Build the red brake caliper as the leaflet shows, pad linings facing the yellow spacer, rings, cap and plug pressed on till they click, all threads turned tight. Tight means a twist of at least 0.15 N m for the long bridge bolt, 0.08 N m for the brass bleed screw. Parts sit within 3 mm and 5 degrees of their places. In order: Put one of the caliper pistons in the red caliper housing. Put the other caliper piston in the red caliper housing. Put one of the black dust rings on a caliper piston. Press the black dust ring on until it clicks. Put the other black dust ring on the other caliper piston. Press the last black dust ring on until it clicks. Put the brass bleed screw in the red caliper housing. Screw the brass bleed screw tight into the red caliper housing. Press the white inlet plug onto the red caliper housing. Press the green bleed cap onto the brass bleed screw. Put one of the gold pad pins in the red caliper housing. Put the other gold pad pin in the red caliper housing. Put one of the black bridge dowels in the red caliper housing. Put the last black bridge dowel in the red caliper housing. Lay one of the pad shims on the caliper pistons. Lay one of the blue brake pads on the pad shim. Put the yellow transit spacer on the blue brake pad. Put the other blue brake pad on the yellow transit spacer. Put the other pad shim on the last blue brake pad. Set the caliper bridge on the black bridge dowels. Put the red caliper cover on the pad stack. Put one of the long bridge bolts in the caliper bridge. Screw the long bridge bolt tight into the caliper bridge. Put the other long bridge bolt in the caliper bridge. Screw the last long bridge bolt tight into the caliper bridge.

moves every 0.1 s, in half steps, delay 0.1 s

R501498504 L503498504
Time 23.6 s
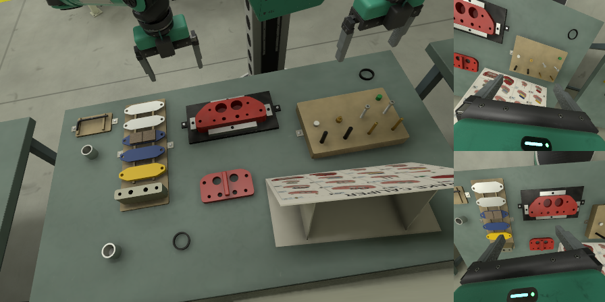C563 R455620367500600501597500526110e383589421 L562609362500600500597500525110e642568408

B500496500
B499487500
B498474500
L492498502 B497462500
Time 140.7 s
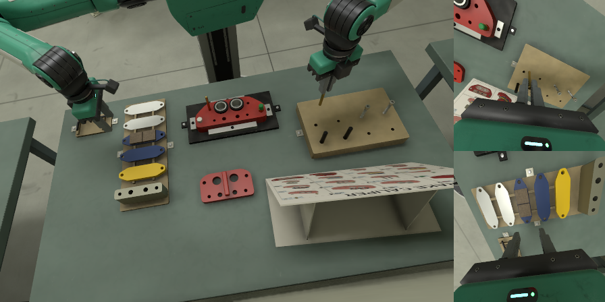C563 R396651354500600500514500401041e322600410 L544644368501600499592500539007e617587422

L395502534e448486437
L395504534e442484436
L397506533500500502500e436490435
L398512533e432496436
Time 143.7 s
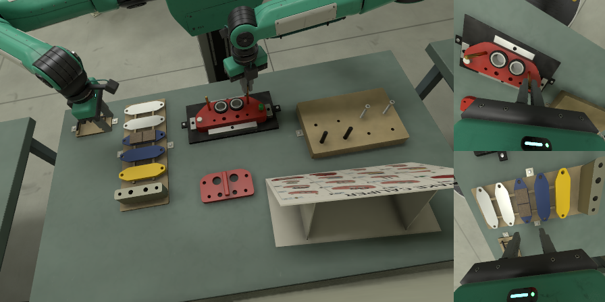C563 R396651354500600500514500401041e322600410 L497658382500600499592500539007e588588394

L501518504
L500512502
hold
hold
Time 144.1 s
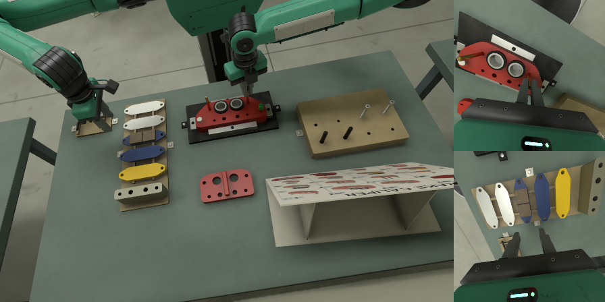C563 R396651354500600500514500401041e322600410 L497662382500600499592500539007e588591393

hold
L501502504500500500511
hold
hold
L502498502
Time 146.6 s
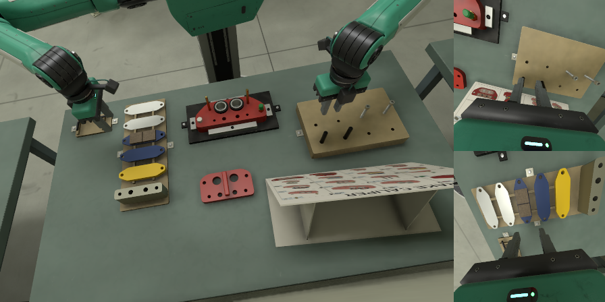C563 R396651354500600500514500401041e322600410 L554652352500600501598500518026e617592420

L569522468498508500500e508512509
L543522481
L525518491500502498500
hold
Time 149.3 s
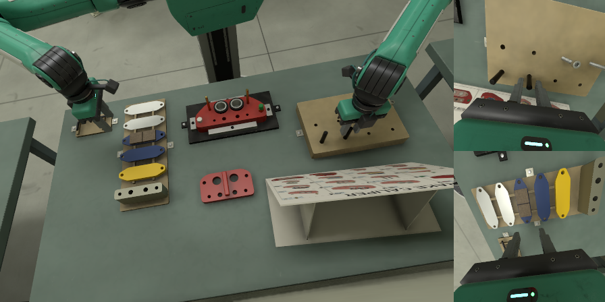C563 R396651354500600500514500401041e322600410 L567667345500600500599500513026e619600422

L500498502498500500474
hold
hold
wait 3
L500486502
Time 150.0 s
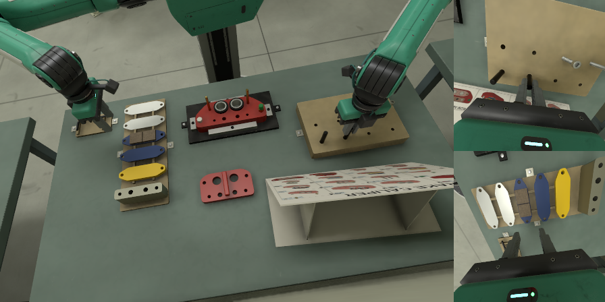C563 R396651354500600500514500401041e322600410 L567667345500600499599500513011e619600423

L500468502
L500442502
L495422503e496460501
L473416508e491458494
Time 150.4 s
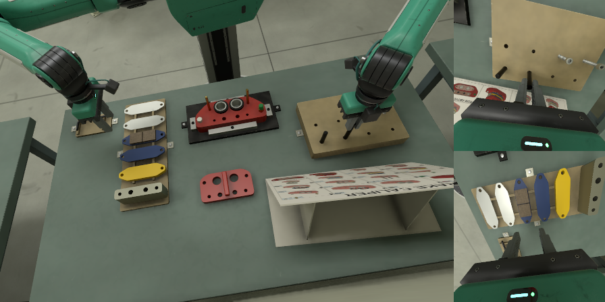C563 R397651354500600500514500401041e322600410 L567656346500600499599501513011e619595423

L450424514
L426442519
L411458522
L403472526
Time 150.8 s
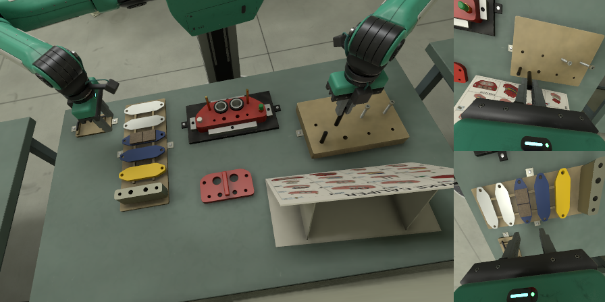C563 R396651354500600500514500401041e322600410 L552643349500600499599500513011e615588419

L399482527e461482457
L399492527e456484454
L401496526e452486453
L400502528
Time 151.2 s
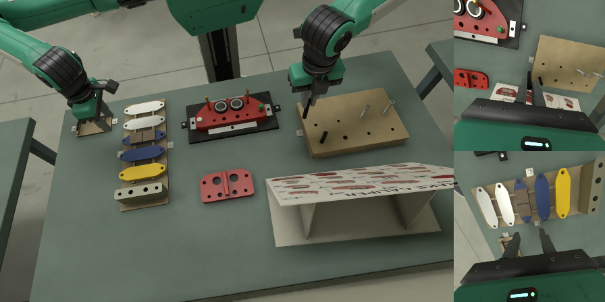C563 R396651354500600500514500401041e322600410 L533642354501600499599500513011e609585412

L400504528
L400508528
L399512527
L401516526e429496451
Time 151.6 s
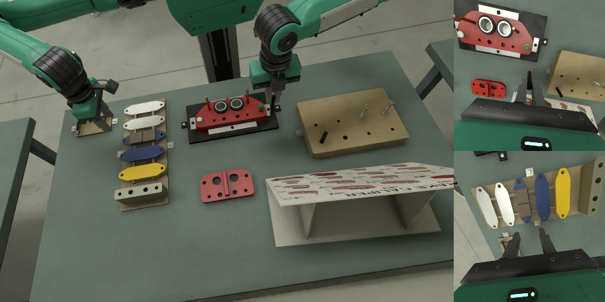C563 R396651354500600500514500401041e322600410 L511643359501600499599500513011e597584401

L402520528
L404524528500500502500
L409526525
L421528522
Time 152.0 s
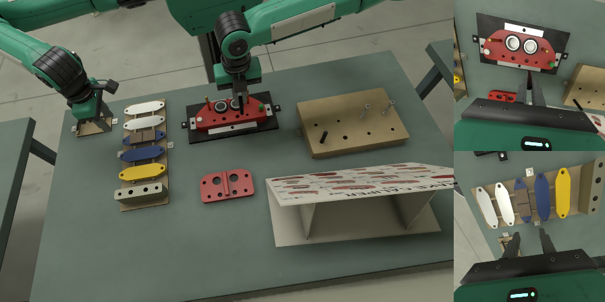C563 R396651354500600500514500401041e322600410 L487649365500600500599500513011e577585389

L438530519
L462526514
L481518508
L495508503
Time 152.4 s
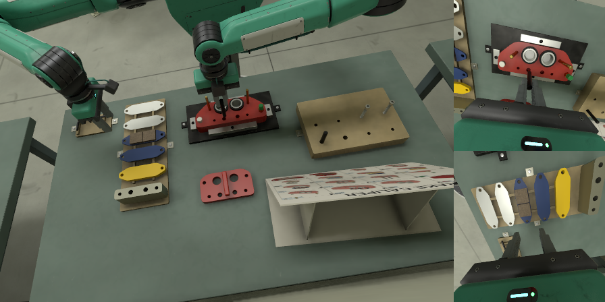C563 R396651354500600500514500401041e322600410 L478655368500600500599500513011e569587385

hold
hold
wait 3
L504498501
hold
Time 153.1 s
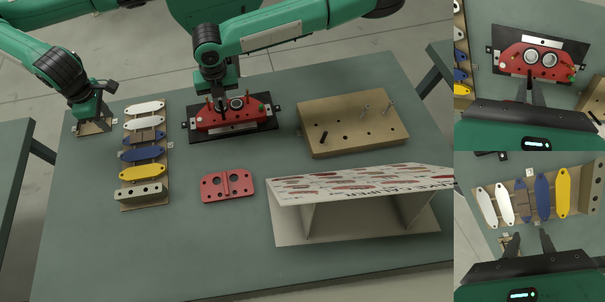C563 R396651354500600500514500401041e322600410 L478656368500600500599500513011e568588385

hold
L501498504
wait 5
L500504502
L499508504
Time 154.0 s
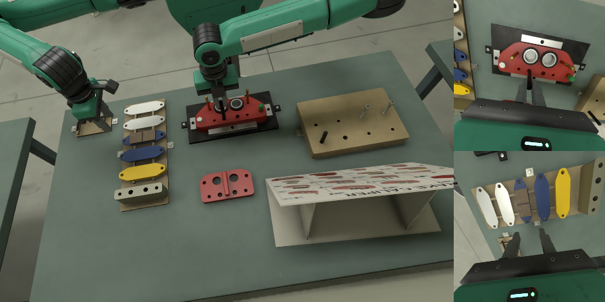C563 R396651354500600500514500401041e322600410 L478656368500600500599500513011e569588385

L501512504
L501512504
L500516502
L500518502
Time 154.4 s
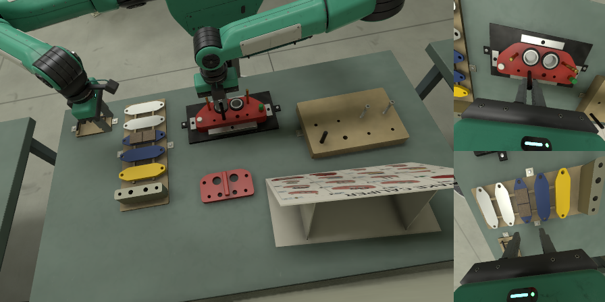C563 R396651354500600500514500401041e322600410 L477659368500600500599500513011e568590384

L502518502e498506498
L502512502
L501504504
L501500504
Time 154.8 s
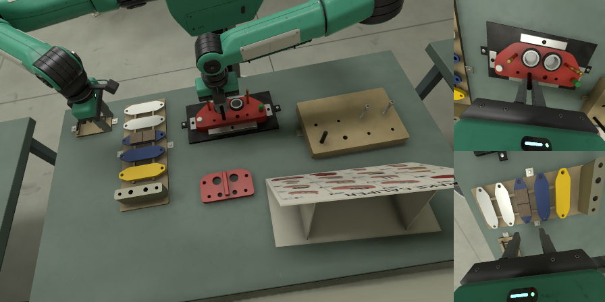C563 R396651354500600500514500401041e322600410 L477662368500600500599500513011e568591384

hold
L502500502502500500500
hold
hold
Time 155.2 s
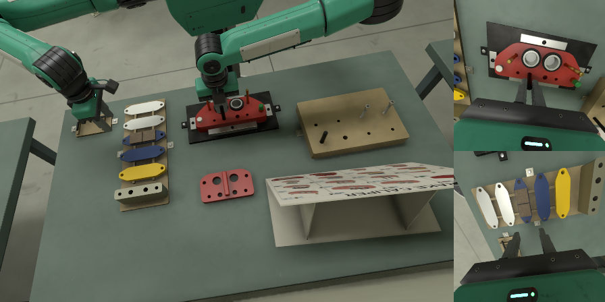C563 R396651354500600500514500401041e322600410 L477662368500600500599500513011e568591384

L503500504500500500511
hold
hold
L500498502
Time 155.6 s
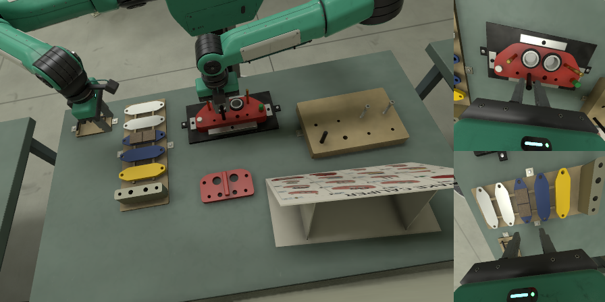C563 R396651354500600500514500401041e322600410 L477663368500600500599500513022e568591384

hold
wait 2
L502484502
L502470502
L506458501
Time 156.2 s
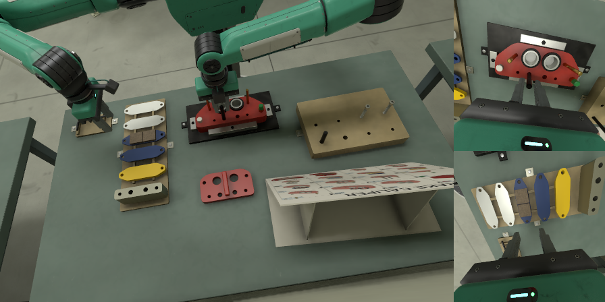C563 R396651354500600500514500401041e322600410 L478660368500600500599500513022e568591384

L516454497
L542460487
L571474479500500500504
L591484473
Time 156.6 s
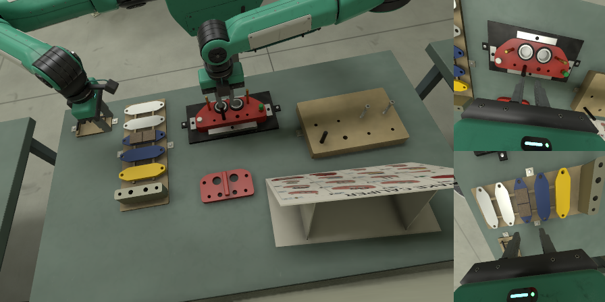C563 R396651354500600500514500401041e322600410 L484652366500600500599500513022e572586386

L598488470
L600492470e569500539
L602496467e565502540
L602500467e561506541
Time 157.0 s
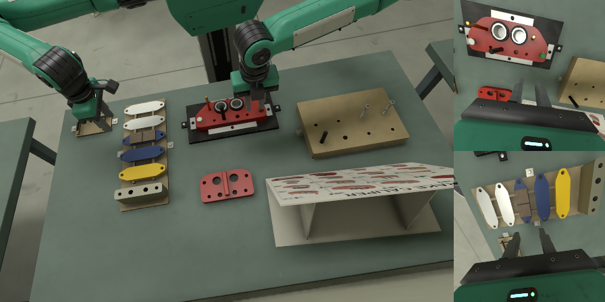C563 R396651354500600500514500401041e322600410 L507650358500600500599500513026e592587397

L602504469
L602504469
L602506469
L600510470
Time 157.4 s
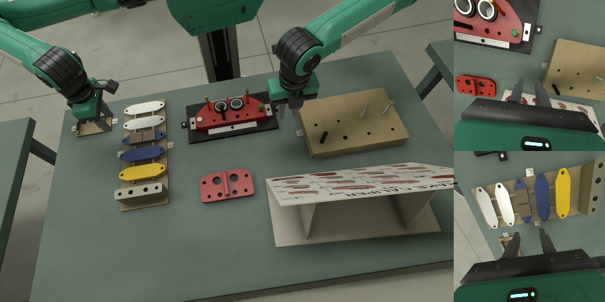C563 R396651354500600500514500401041e322600410 L526651351499600500599500513026e601589404

L596514470
L587518474
L571520479
L544518487e510506510
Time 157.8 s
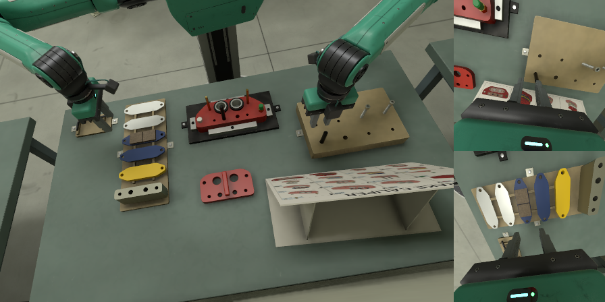C563 R396651354500600500514500401041e322600410 L546654345499600501599501513026e610592411

L523516493
L508508500
hold
hold
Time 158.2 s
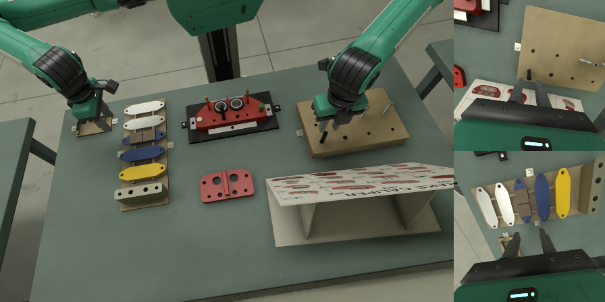C563 R396651354500600500514500401041e322600410 L550657343500600500599500513026e611594413

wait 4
L500508502498500498500
L500520502
L500534502
L500540502
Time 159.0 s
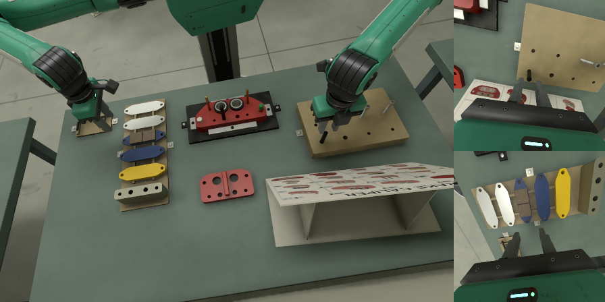C563 R396651354500600500514500401041e322600410 L550660343500600499599500513026e611595413

L500534502
L500522502
L501510504
hold
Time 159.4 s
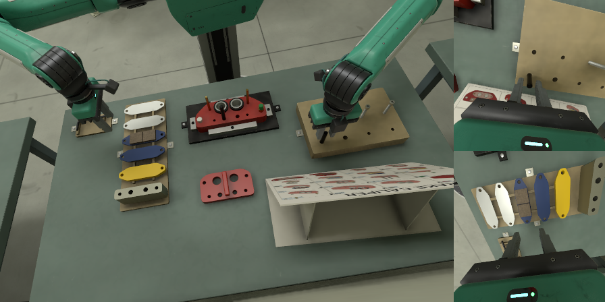C563 R396651354500600500514500401041e322600410 L550667343500600500599500513026e611598412

hold
L502498502500500500474
hold
hold
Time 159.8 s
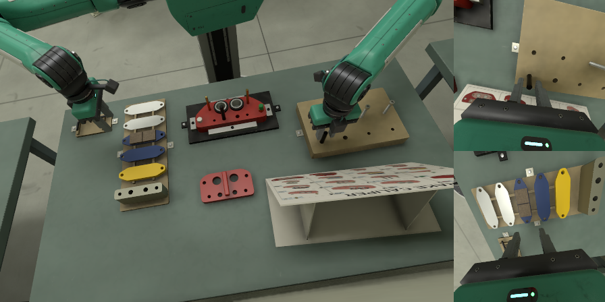C563 R396651354500600500514500401041e322600410 L550667343500600500599500513015e611598412

hold
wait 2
L500484502
L500466502
L498448502
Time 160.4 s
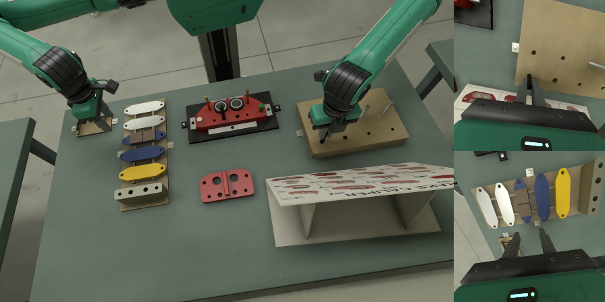C563 R396651354500600500514500401041e322600410 L550665343500600500599500513011e611597412

L493440506
L471448516
L440462526e483476485
L417474535e472476475
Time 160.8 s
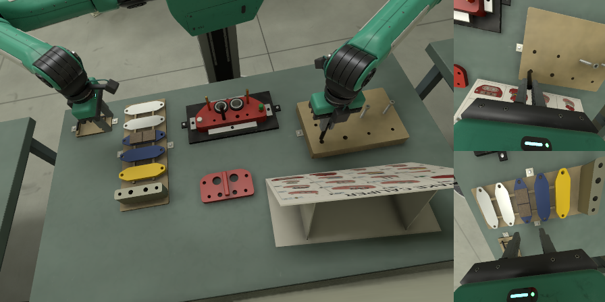C563 R397651354500600500514500401041e322600410 L545655345500600499599500513011e610592411

L404482542
L399486545500500502500
L399492545
L401494545
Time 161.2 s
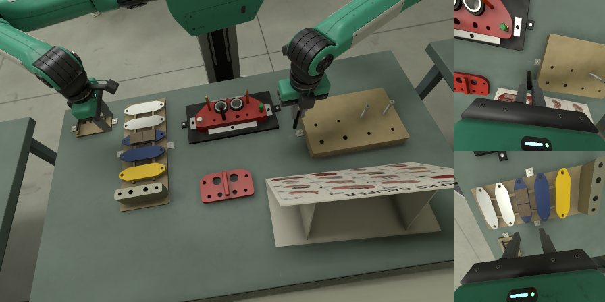C563 R396651354500600500514500401041e322600410 L525651354501600499599500513011e601589404

L399496545e440488455
L399500545e436488456
L401504545
L410508541
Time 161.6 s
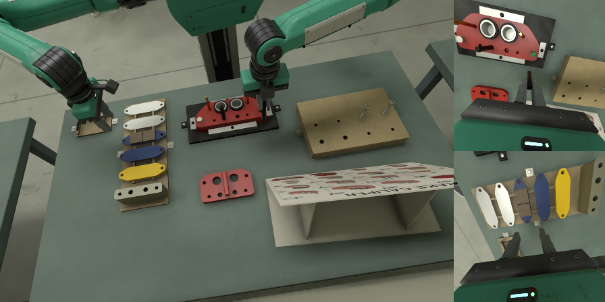C563 R396651354500600500514500401041e322600410 L506651362501600500599499513011e591586396

L429512533
L454516524
L477516515
L491510508
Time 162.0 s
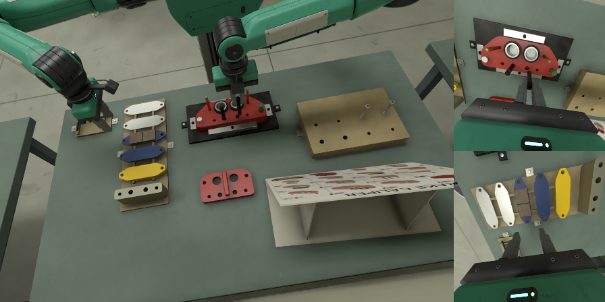C563 R396651354500600500514500401041e322600410 L489655369501600500599499513011e579588389

hold
hold
hold
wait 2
L500502502
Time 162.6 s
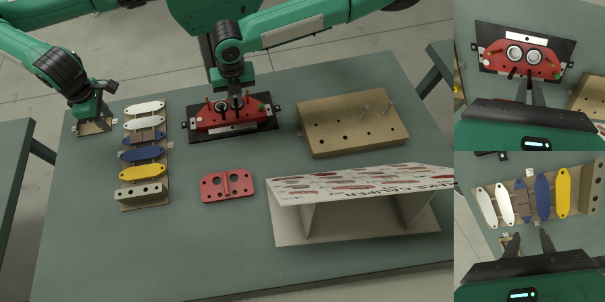C563 R396651354500600500514500401041e322600410 L488656369500600500599500513011e578588389

L500508502502500500500
L500510502
L500512502
L501516504
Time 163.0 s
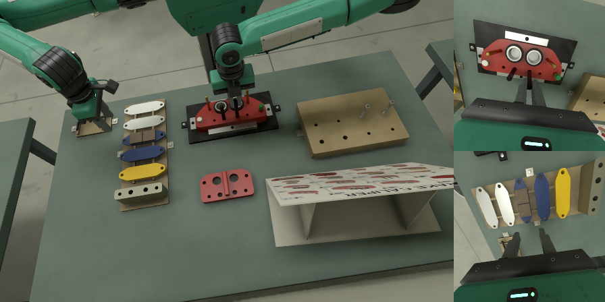C563 R396651354500600500514500401041e322600410 L488658369501600501599499513011e578589388

L503520504
L502518502
L500512502
L500504502
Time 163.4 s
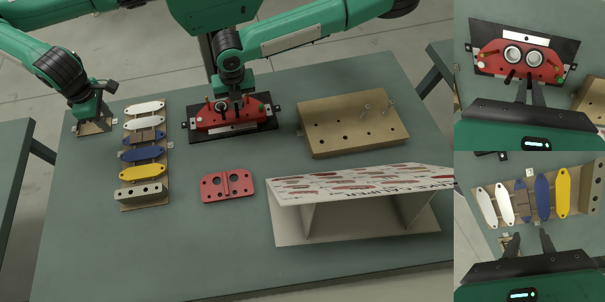C563 R396651354500600500514500401041e322600410 L488662369501600501599499513011e578592388

hold
hold
L500500502500500500511
hold
hold
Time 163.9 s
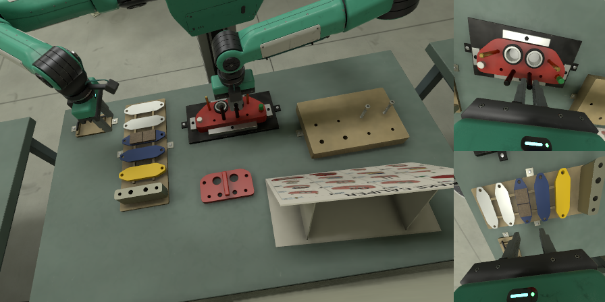C563 R396651354500600500514500401041e322600410 L488662369501600501599499513022e578592388

L503498504
hold
hold
L500498502
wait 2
R500494502 L500496502
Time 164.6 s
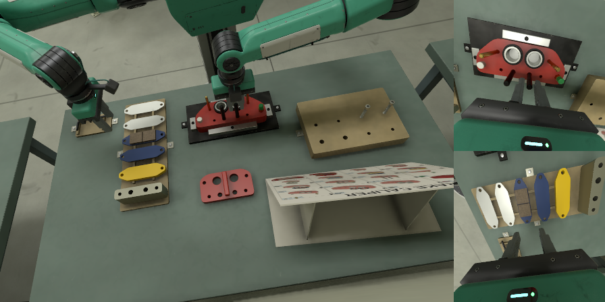C563 R396651354500600500514500401041e322600410 L488662369501600501599499513022e578592388

R500488502e500490498 L500488502e500486500
R503478504e502478498 L502476502e500474500
R503466504e502466498 L503466504e500466500
R503456504e502462498 L501458504e500464500
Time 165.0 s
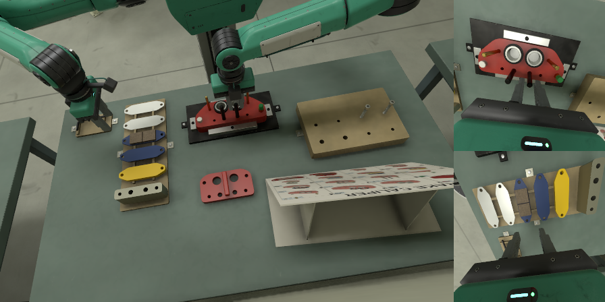C563 R396649354500600500514500401041e322598410 L488660369501600501599499513022e578589388

R500452502e502464498 L500454502e500462500
R500458502e502466498 L500458502e500466500
R500468502e502468498 L502468502e500472498
R502466502e502462498 L502466502e500468498
